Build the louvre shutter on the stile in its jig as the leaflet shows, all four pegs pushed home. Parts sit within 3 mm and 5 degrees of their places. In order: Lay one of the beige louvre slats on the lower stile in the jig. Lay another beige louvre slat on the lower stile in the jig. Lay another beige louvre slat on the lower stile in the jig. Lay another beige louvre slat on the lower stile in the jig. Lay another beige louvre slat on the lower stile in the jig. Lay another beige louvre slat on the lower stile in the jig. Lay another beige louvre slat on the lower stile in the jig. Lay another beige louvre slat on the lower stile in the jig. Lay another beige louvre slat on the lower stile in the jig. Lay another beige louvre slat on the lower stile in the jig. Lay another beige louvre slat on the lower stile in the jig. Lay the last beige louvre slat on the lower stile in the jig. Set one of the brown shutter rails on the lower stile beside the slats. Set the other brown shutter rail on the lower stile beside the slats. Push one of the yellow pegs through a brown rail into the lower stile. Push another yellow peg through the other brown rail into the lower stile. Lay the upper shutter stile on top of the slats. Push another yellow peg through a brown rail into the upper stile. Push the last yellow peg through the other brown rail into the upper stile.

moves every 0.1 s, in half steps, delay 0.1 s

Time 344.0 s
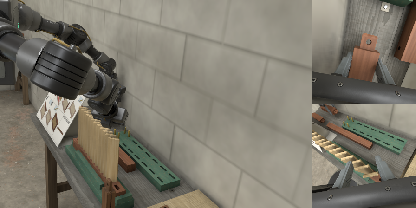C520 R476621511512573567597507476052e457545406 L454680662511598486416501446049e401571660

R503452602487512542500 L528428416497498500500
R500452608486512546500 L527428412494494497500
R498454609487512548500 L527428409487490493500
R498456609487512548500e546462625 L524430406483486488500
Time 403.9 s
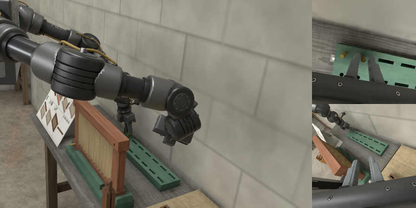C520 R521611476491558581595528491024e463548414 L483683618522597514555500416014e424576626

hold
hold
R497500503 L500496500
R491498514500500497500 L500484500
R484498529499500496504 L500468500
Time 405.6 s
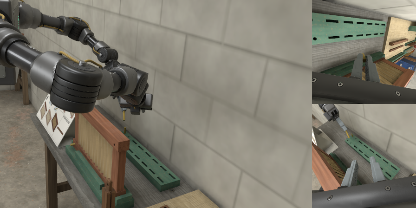C520 R493610526507562578600495495028e463556416 L476640593537571441524431432008e401562663

R443498600498498480500 L496390440436522478500
R443498600498498480500e540512583 L500390445441520478500
R446498597499498482500 L501412458454516483500
R449498592498496483500 L498440469471510489500
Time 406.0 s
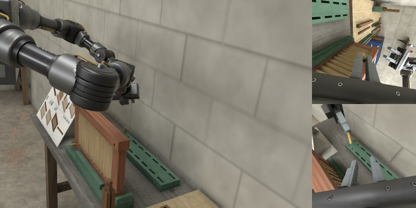C520 R482610546514562578598481498028e471559430 L475619581534535413504407464008e396568665

R460500571498498489500 L498470486485504495500
R472498549499498493500
R485498522
hold
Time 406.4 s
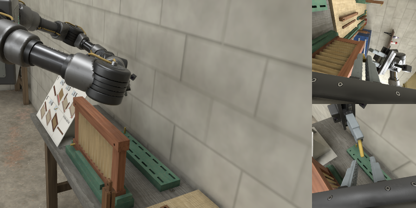C520 R474610561518561577596473499028e476561446 L475611577532521408499403477008e395571665

hold
R501500499 L500500497
hold
R501504507
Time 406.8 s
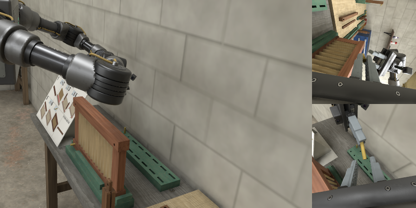C520 R474610562518561577596472500028e476561447 L475611577532521408498403477008e395571665

R505514517
R508520526
R509522527501500499500
R506518521501500499472
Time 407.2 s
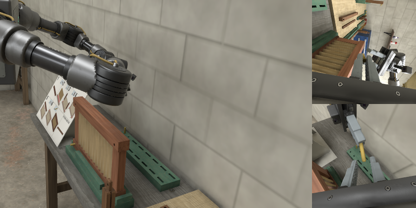C520 R474612565518561577596472500028e476563449 L475611577532521408498403477008e395571665

R502512511
hold
hold
hold
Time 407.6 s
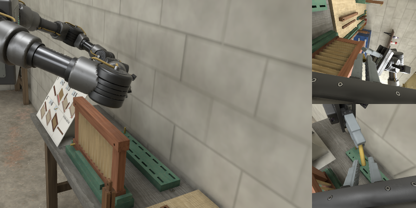C520 R475615568518561577596472500014e476566452 L475611577532521408499403477008e395571665

hold
L500500500500500500520
hold
R500498500
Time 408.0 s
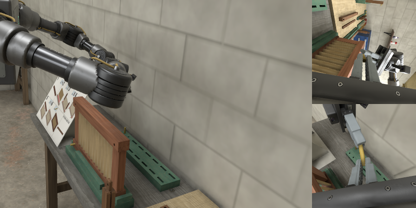C520 R475615568518561578596472500008e476566452 L475611577532521408499403477012e395571665

hold
R500500494 L500498508
R501504483 L499494523
R489504480500500508500 L497496538503500500500
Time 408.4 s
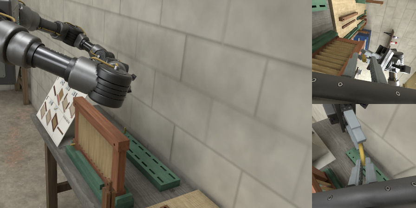C520 R475614568518560578596472500008e476566452 L475611577532521408499403477028e395571665

R469498488498500521500 L493502542507498502500
R446490498499502537500 L490526548517494506500
R426486509500502552500 L487558556532490511500
R416484516504502562500 L488586563546484517500
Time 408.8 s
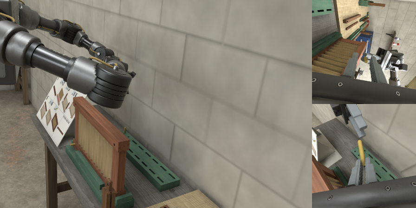C520 R470614565510563577599485499008e476565450 L474612585533526409501404472028e392567668

R413482516506502565500e500508508 L492600568555480520500
R412484514509504565500 L497604566560480523500e520460498
R413484513512504563500 L501600565562480522500e536464486
R413484513516506564500 L504598565564478522500
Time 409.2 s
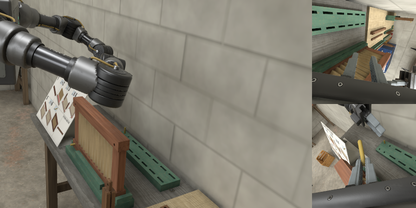C520 R453611568486559580596527497008e476566452 L472630598538559428517420443028e392561670

R413486510518508563500 L506598565564478522500
R411490510521514560500 L509594565562478522500
R408492507521518557500 L512594568562478522500
R405502501521524557500 L513596570563478520500
